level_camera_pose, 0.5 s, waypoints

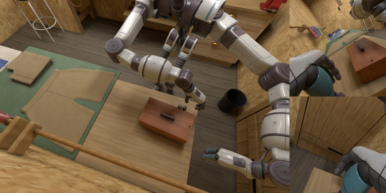R 334 809 394, 0 100 0, 86 0 -50, 50, tips 22 22 154, 33 92 155, 9 93 155. L 334 712 61, -24 97 9, 92 26 -29, 35, tips 21 -30 154, 30 -85 155, 6 -86 155. Camera 1690, 2 88 48, 100 -2 0
R583702349500600500586500450050t500500500i500500500m500500500 L584678265476597509592526471035t500500500i500500500m500500500

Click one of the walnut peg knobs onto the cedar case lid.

R578706345500600501598500482043t500504500i500497500m500497500
